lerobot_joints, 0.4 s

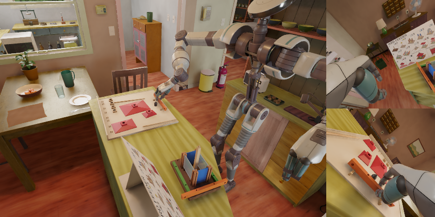R joints 69 76 -94 133 7 -74 75, 515 -377 48, 15 -35 -92, 99 -2 17, 0, tips 30 57 150, 31 85 155, 8 54 93. L joints 110 93 -89 105 -103 66 -154, 581 632 347, 0 0 -100, -98 -20 0, 15, tips 21 -33 153, 23 -83 155, 8 -54 93. Torso joints 552. Base. Camera 1108 766 822, -40 -72 -56, -88 47 2
{"right_j1.pos": 69.1, "right_j2.pos": 75.7, "right_j3.pos": -93.9, "right_j4.pos": 132.5, "right_j5.pos": 6.8, "right_j6.pos": -74.1, "right_j7.pos": 75.4, "right_grip.pos": 0, "right_thumb_x.pos": 30.0, "right_thumb_y.pos": 57.2, "right_thumb_z.pos": 150.2, "right_index_x.pos": 30.6, "right_index_y.pos": 84.9, "right_index_z.pos": 155.4, "right_middle_x.pos": 8.3, "right_middle_y.pos": 54.1, "right_middle_z.pos": 92.7, "left_j1.pos": 109.9, "left_j2.pos": 92.8, "left_j3.pos": -88.7, "left_j4.pos": 105.4, "left_j5.pos": -103.2, "left_j6.pos": 66.4, "left_j7.pos": -153.7, "left_grip.pos": 13, "left_thumb_x.pos": 21.4, "left_thumb_y.pos": -33.0, "left_thumb_z.pos": 153.3, "left_index_x.pos": 23.1, "left_index_y.pos": -82.9, "left_index_z.pos": 155.0, "left_middle_x.pos": 8.2, "left_middle_y.pos": -53.9, "left_middle_z.pos": 93.1, "t1.pos": 552.5, "forward.pos": 0.0, "left.pos": 0.0, "turn_left.pos": 0.0}

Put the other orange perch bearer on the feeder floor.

{"right_j1.pos": 74.7, "right_j2.pos": 74.2, "right_j3.pos": -93.0, "right_j4.pos": 135.7, "right_j5.pos": 12.8, "right_j6.pos": -74.4, "right_j7.pos": 68.5, "right_grip.pos": 0, "right_thumb_x.pos": 31.2, "right_thumb_y.pos": 65.9, "right_thumb_z.pos": 146.5, "right_index_x.pos": 30.1, "right_index_y.pos": 72.1, "right_index_z.pos": 152.3, "right_middle_x.pos": 8.3, "right_middle_y.pos": 54.1, "right_middle_z.pos": 93.3, "left_j1.pos": 109.8, "left_j2.pos": 92.7, "left_j3.pos": -88.8, "left_j4.pos": 105.1, "left_j5.pos": -103.2, "left_j6.pos": 66.4, "left_j7.pos": -153.8, "left_grip.pos": 12, "left_thumb_x.pos": 21.3, "left_thumb_y.pos": -33.4, "left_thumb_z.pos": 153.3, "left_index_x.pos": 22.8, "left_index_y.pos": -81.9, "left_index_z.pos": 154.9, "left_middle_x.pos": 8.1, "left_middle_y.pos": -54.0, "left_middle_z.pos": 93.3, "t1.pos": 552.8, "forward.pos": -0.1, "left.pos": 0.1, "turn_left.pos": 0.0}
